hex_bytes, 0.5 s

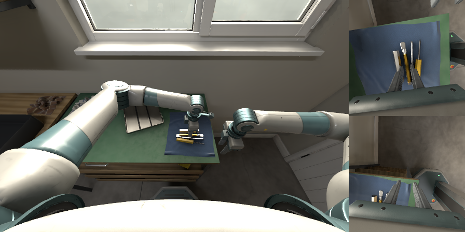R 260 609 251, 0 100 0, -4 0 -100, 42. L 97 646 366, 0 100 0, -2 0 -100, 24. Base. Head 0 52. Camera 689, 0 79 61, 100 0 0

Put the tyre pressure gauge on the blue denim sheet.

800800800800800800AB270B86877C804801861133800800800800800
